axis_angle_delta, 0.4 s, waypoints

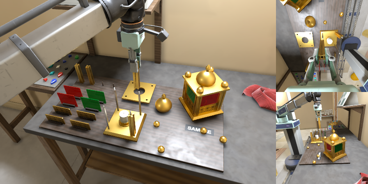R 435 650 279, 0 0 -100, 0 -100 0, 18. Camera 628 131 659, -26 70 -67, 95 30 -6

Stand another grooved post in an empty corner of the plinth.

position: 0.7 -0.3 -8.1; rotation: -0.27 -0.96 0.05 0.2; gripper: 0.0
